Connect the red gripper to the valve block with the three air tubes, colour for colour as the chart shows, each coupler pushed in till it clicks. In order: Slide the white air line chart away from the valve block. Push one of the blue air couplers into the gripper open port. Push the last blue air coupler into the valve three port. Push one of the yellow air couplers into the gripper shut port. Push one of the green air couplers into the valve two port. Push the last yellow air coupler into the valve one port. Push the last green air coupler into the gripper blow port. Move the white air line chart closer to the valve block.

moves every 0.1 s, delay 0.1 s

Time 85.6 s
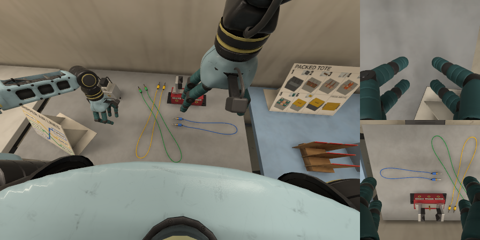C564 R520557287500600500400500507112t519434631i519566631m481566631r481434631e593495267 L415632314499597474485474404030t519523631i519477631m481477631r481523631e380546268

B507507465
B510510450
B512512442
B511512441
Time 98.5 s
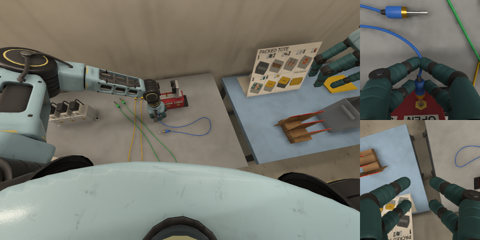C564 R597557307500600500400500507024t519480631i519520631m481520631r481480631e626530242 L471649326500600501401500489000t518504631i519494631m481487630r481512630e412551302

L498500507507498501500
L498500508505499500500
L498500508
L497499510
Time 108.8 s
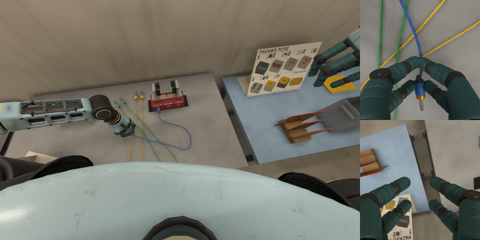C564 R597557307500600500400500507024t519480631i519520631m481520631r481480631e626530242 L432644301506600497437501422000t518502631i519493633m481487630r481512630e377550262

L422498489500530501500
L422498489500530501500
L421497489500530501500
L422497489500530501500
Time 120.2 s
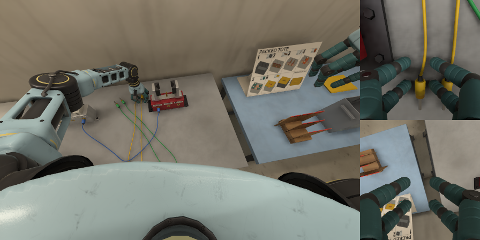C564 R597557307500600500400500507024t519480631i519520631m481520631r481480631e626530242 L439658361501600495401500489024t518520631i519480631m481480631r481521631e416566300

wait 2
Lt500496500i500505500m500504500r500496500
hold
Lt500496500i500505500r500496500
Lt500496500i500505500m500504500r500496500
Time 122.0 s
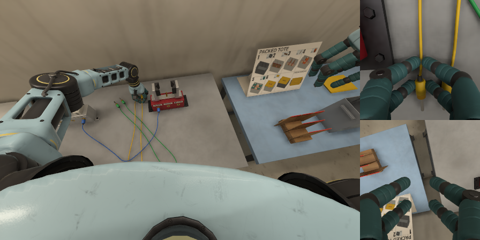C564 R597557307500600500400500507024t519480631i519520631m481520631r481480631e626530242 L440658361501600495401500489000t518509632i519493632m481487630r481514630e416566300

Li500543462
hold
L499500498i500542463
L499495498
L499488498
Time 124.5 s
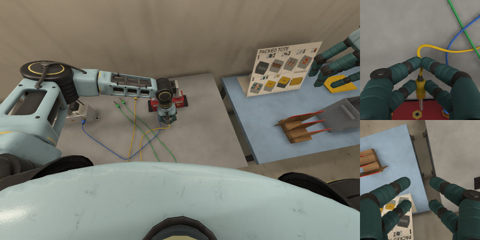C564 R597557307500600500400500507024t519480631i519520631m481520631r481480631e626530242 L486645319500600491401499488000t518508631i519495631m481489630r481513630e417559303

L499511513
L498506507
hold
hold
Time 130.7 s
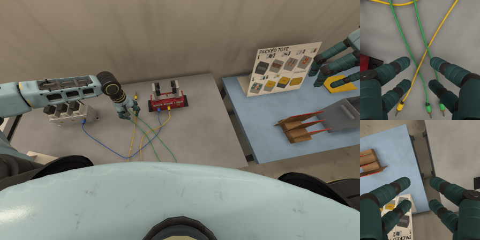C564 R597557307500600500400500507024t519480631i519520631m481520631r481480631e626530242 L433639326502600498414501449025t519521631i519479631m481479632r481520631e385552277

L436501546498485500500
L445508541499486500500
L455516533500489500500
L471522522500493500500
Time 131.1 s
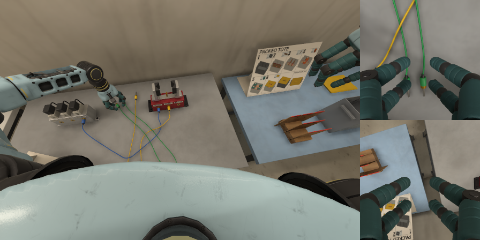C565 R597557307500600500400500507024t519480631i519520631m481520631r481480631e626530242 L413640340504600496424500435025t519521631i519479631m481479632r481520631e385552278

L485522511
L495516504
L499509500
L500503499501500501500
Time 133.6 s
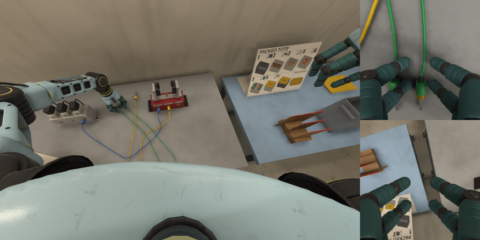C564 R597557307500600500400500507024t519480631i519520631m481520631r481480631e626530242 L408658346504600496427500431025t519521631i519479631m481480631r481520631e392561285

hold
Lt500495500i500505500m500506500r500494500
hold
Lt500495500i500505500
Lt500495500i500505500m500506500r500494500
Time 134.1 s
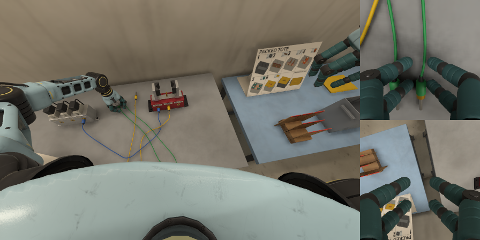C564 R597557307500600500400500507024t519480631i519520631m481520631r481480631e626530242 L408658346503600496427500431017t519516631i519483631m481483631r481517631e392561285

Lt500495500i500505500m500506500r500494500
Lt500495500i500505500m500503500r500497500
Lt500495500i500505500m500501499r500499499
Lt500495500i500505500
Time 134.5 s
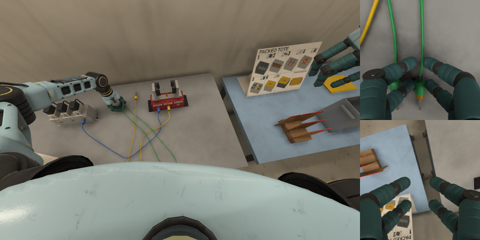C564 R597557307500600500400500507024t519480631i519520631m481520631r481480631e626530242 L408658346503600497427500431006t519511631i519489631m481485632r481515632e392561285

Lt500495500i500505500
Lt500495500i500506500
Lt500494500i500506500
Lt500493499i500507499m500501500
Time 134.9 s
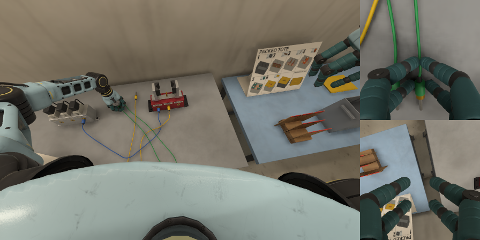C564 R597557307500600500400500507024t519480631i519520631m481520631r481480631e626530242 L408658346503600496427500431000t519507632i519492632m481485631r481515631e392561285

Lt500492496i500512495m500509497r500491497
Lt500480488i500529482m500527487r500474487
Lt500470480i500542467m500540474r500461474
Lt500469477i500544461m500542468r500458468
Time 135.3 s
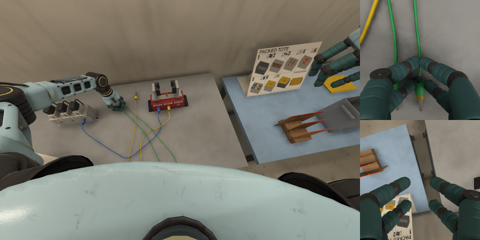C564 R597557307500600500400500507024t519480631i519520631m481520631r481480631e626530242 L408658346504600496427500431000t519505631i519494632m481487631r481513631e392561285

Lt500470478i500543462m500541469r500459469
Lt500471479
L500497498e501496503
L500491498
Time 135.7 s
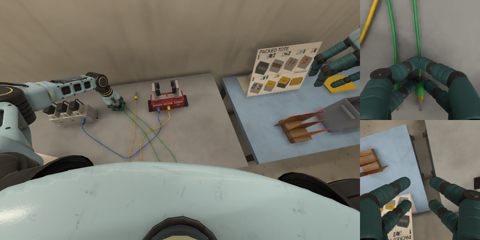C564 R597557307500600500400500507024t519480631i519520631m481520631r481480631e626530242 L408658346503600496427500431000t519503630i519494632m481487631r481512630e392561285

L499480498
L499468497
L498460486500502500500
L497457472500506500500
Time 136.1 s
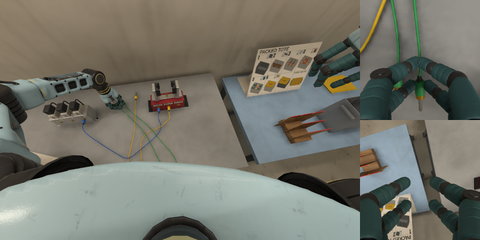C565 R597557307500600500400500507024t519480631i519520631m481520631r481480631e626530242 L408651345503600496427500432000t519503630i519494632m481487631r481512630e390557283

L495464454500510500500
L493474440499513499500
L489486431499515499500
L485494428499515499500
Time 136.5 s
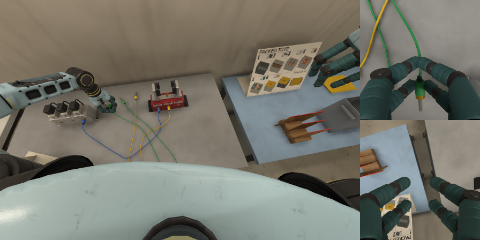C565 R597557307500600500400500507024t519480631i519520631m481520631r481480631e626530242 L406640330503600497420500440000t519503630i519494632m481487631r481512630e381551270

L474499433499516500500
L462501440498517500500
L448503451498517500500
L439504461498516500500e498494459
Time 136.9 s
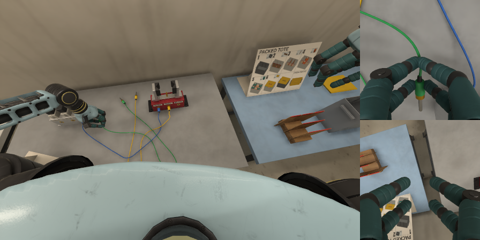C564 R597557307500600500400500507024t519480631i519520631m481520631r481480631e626530242 L396640309502600496410500456000t519503630i519494632m481487631r481512630e374548250

L433504469499516500500e500496468
L431504474499515500500e501498476
L432504477499515500500e502498484
L435505480499514500500e501499493
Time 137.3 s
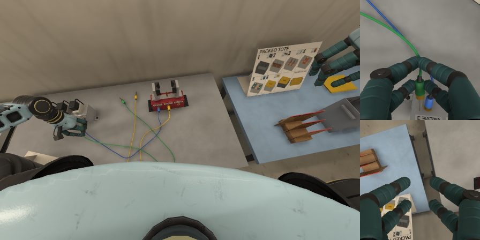C564 R597556307500600500400500507024t519480631i519520631m481520631r481480631e627529243 L374641299502600494404501473000t519503630i519494632m481488631r481512630e374545238

L447509489500511501500e500502505
L460513500500508501500e500504516
L475516510
L486516514
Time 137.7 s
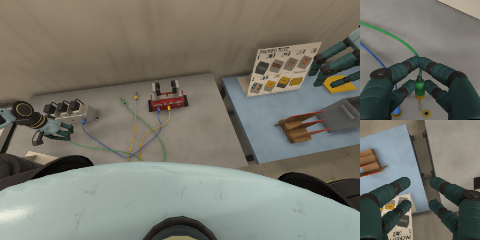C564 R597557307500600500400500507024t519480631i519520631m481520631r481480631e627530243 L357645296502600493401501485000t519503630i519494632m481488631r481512630e374546238

L494512512
hold
hold
hold
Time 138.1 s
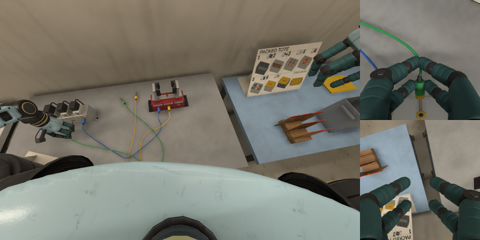C565 R597557307500600500400500507024t519480631i519520631m481520631r481480631e627530242 L355648299502600493401501486000t519503630i519494632m481488631r481512630e374548245

hold
hold
L500499501
L500499503
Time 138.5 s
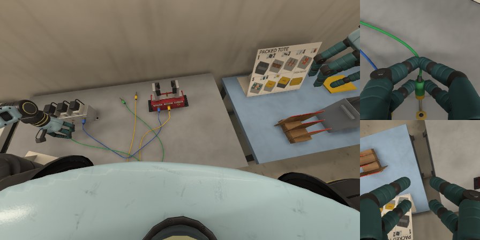C564 R597557307500600500400500507024t519480631i519520631m481520631r481480631e627530242 L355649300501600493401500486000t519503630i519494632m481488631r481512630e374548245

L499499504499500500500
L499499505
L499499506499499501500
L499499506
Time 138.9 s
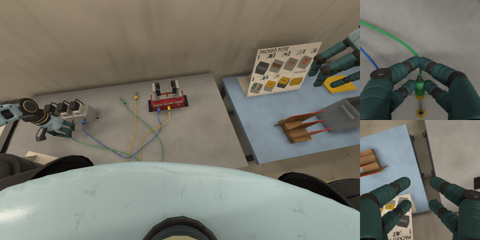C564 R597557307500600500400500507024t519480631i519520631m481520631r481480631e627530242 L354648301501600492401500486000t519503630i519494632m481488631r481512630e374548247

L499499506
L499499506502500500500
L499500506503500500500
L500500506505499501500
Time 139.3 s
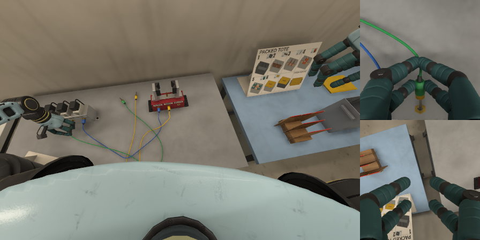C564 R597557307500600500400500507024t519480631i519520631m481520631r481480631e627530242 L354648304501600493401500485000t519503630i519494632m481488631r481512630e374549249

L500500506506499501500
L500500506506499501500
L499500506506499501500
L499500507506499501500
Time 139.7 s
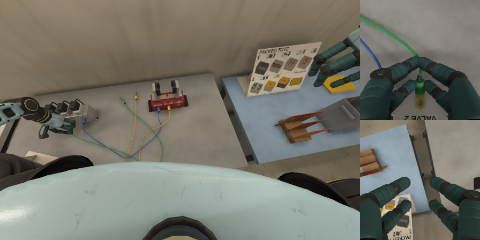C564 R597557307500600500400500507024t519480631i519520631m481520631r481480631e627530243 L354649306500600498401500484000t519503630i519494632m481488631r481512630e374549249

L499500507
L498499508
L498499509502500500500
L498499510
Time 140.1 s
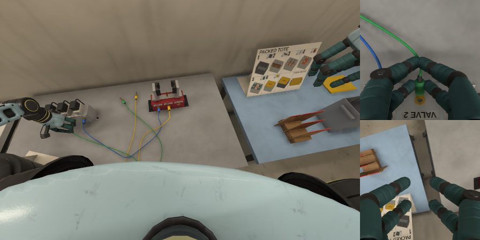C564 R597557307500600500400500507024t519480631i519520631m481520631r481480631e626530243 L353649308499600502401500484000t519503630i519494632m481487631r481512630e374549249

L498499512
L498500513
L498500512
L498499511
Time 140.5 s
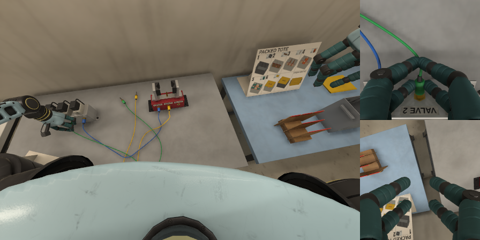C564 R597557307500600500400500507024t519480631i519520631m481520631r481480631e626530243 L353649310500600502401500484000t519503630i519494632m481487631r481512630e375549251

L499499511
L498499511
L498500512
L500500502501500500500
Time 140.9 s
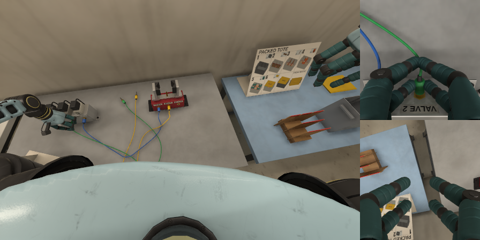C564 R597557308500600500400500507024t519480631i519520631m481520631r481480631e626530244 L352649312500600502401500484000t519503630i519494632m481487631r481512630e375550254

hold
L500501502
hold
hold
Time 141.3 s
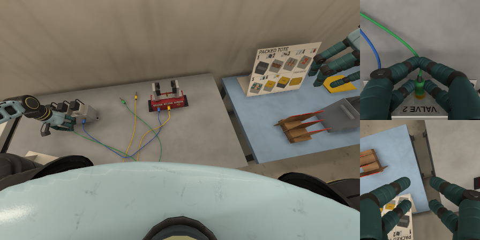C564 R597557307500600500400500507024t519480631i519520631m481520631r481480631e626530243 L353649310500600502401500484000t519503630i519494632m481487631r481512630e375549252

hold
L501500501501500501500
L501499498
L501500498501500500500
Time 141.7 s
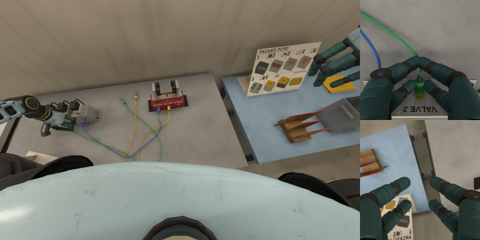C564 R597557307500600500400500507024t519480631i519520631m481520631r481480631e626530243 L353649310499600503401500484000t519503630i519494632m481488631r481512630e375549251

hold
hold
hold
L501499498
L501499497
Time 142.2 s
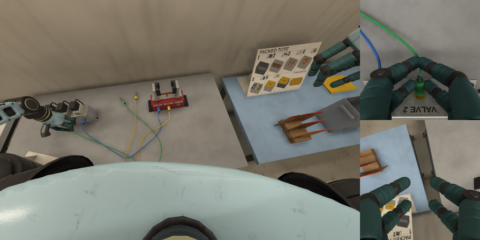C564 R597557307500600500400500507024t519480631i519520631m481520631r481480631e627530242 L353649310499600503401500484000t519503630i519494632m481488631r481512630e375549249

hold
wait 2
L501498497t500475482i500539467m500538473r500463473
L501496497t500491493i500521485m500522488r500478488
L501492495t500510500i500496497m500501499r500500499
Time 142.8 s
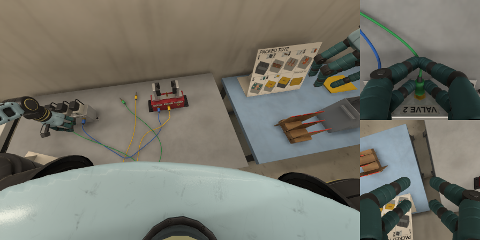C565 R597557307500600500400500507024t519480631i519520631m481520631r481480631e627530242 L353649309499600503401500484000t519503630i519494632m481487631r481512630e375549249

L502486493t500517501i500486499m500492500r500508500
L505476490m500492500r500509500
L512470489m500492501r500508501
L528474492m500497501r500503501
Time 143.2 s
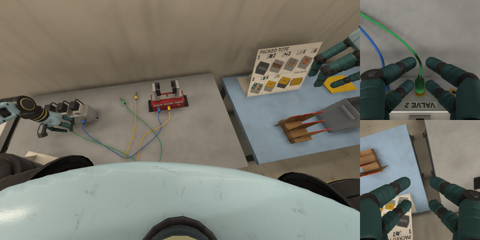C564 R597557307500600500400500507024t519480631i519520631m481520631r481480631e627530242 L354645308499600504401500484016t519518631i519485630m481482631r481517630e374548245

L546482497499501500500
L562491501498501500500
L573497505498502499500
L577500511498502499500
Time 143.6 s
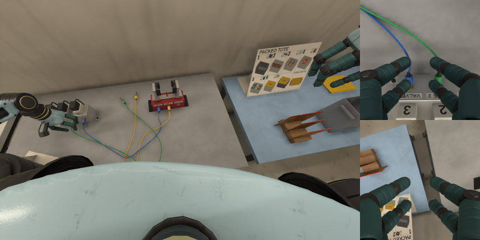C564 R597557307500600500400500507024t519480631i519520631m481520631r481480631e627530243 L366638307499600503401499484024t519521631i519480631m481479631r481521631e374545239

L578500518498501499500
L573500530498501499500
L567500541498501499500
L559500551498502499500e514510566
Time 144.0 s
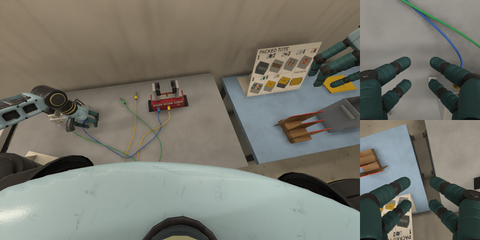C564 R597557307500600500400500507024t519480631i519520631m481520631r481480631e626530243 L391638312499600501401499486024t519521631i519480631m481479631r481520631e374547247

L554500558498502499500e522511569
L549498563498501499500e529510569
L548498564498501499500e537508569
L548499564499501499500e543509564
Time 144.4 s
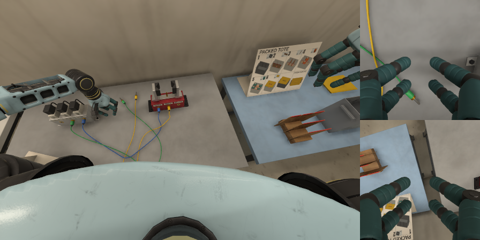C564 R597557307500600500400500507024t519480631i519520631m481520631r481480631e627530242 L410639331500600497401499487024t519521631i519480631m481479631r481520631e380551269

L547500563e549509560
L541508555500501500500
L533516544500501500500
L521522528
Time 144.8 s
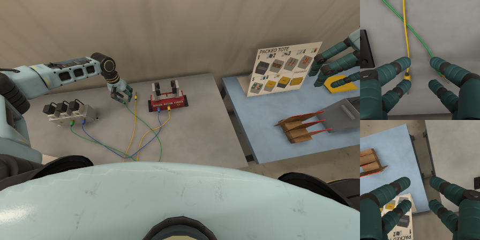C565 R597557307500600500400500507024t519480631i519520631m481520631r481480631e626530242 L425639352500600495401500488024t519521631i519480631m481479631r481520631e396554290

L510523513
L502517504
hold
hold
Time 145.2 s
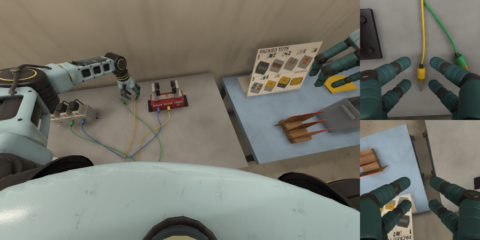C565 R597557307500600500400500507024t519480631i519520631m481520631r481480631e626530241 L430646359500600494401500489024t519521631i519480631m481479631r481520631e405559296

hold
hold
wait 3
L499499498
hold
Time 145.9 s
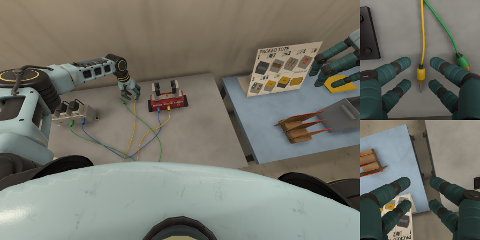C565 R597557307500600500400500507024t519480631i519520631m481520631r481480631e626530242 L430647359500600495401500489024t519521631i519480631m481479631r481520631e405559296

hold
L499500499
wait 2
L500506499
L500512499
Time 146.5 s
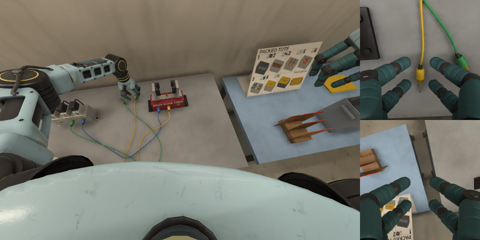C565 R597557307500600500400500507024t519480631i519520631m481520631r481480631e626530242 L430647359500600495401500489024t519521631i519480631m481479631r481520631e405559296

L500518500500500499500
L499520500
L499520500
L499518499
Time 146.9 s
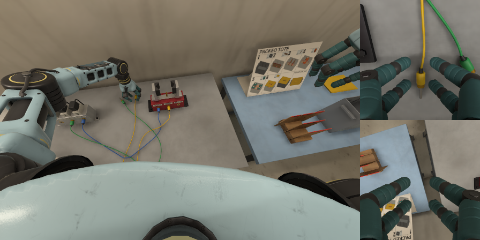C565 R597557307500600500400500507024t519480631i519520631m481520631r481480631e626530242 L430652359501600495401500489024t519521631i519480631m481479631r481520631e408562297

L500514499
L500510498
hold
hold
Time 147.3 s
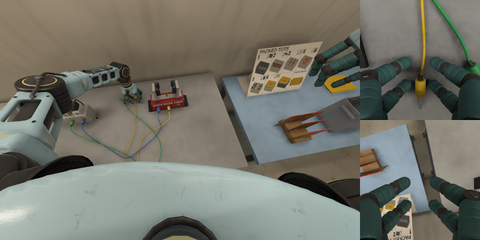C565 R597557307500600500400500507024t519480631i519520631m481520631r481480631e626530242 L430657359501600495401501489024t519521631i519480631m481479631r481520631e410566297

hold
hold
Lt500495500i500504500m500506500r500495500
hold
Lt500495500i500504500m500506500r500494500
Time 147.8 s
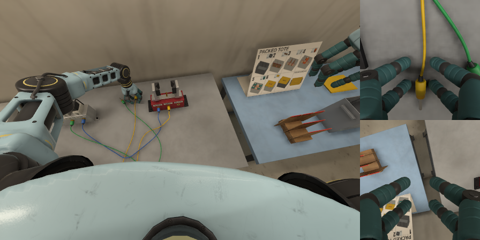C564 R597557307500600500400500507024t519480631i519520631m481520631r481480631e626530242 L430658360501600495401500489022t519519631i519481631m481480631r481520631e410566298

Lt500495500i500504500m500506500r500494500
Lt500495500i500504500m500506500r500495500
Lt500495500i500504500m500506500r500499500
L499502499t500495500i500504500m500501499
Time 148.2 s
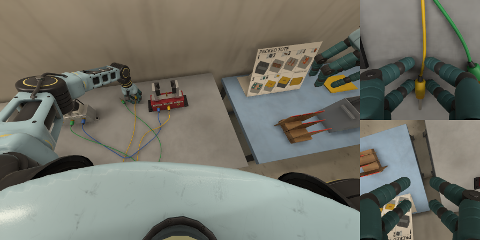C564 R597557307500600500400500507024t519480631i519520631m481520631r481480631e626530242 L430658360501600495401501489010t519513631i519486631m481486632r481515632e410566298

Lt500495500i500504500
Lt500494500i500504500
Lt500494500i500504501
Lt500494500i500504501
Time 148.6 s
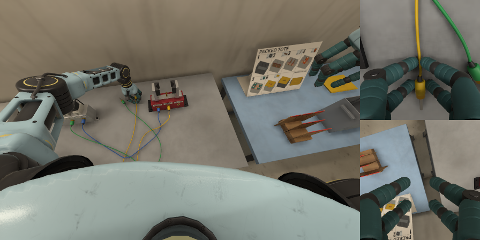C564 R597557307500600500400500507024t519480631i519520631m481520631r481480631e626530242 L430658360501600495401501489000t519507631i519490631m481485631r481515631e410566298

Lt500494499i500505500m500501500
Lt500495499i500507499
Li500509499
Lt500491496i500512495m500509497r500491497
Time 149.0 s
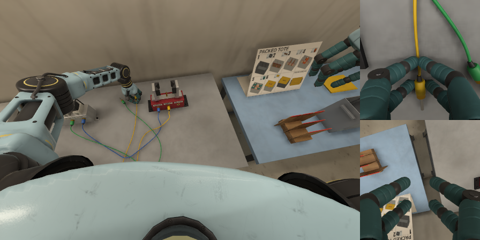C564 R597557307500600500400500507024t519480631i519520631m481520631r481480631e626530242 L430658360501600495401500489000t519504633i519491633m481485631r481515631e410566298

Lt500479488i500529482m500527487r500474487
Lt500470478i500541466m500539473r500461473
Lt500468475i500543461m500542468r500458468
Lt500468476i500543462r500459469
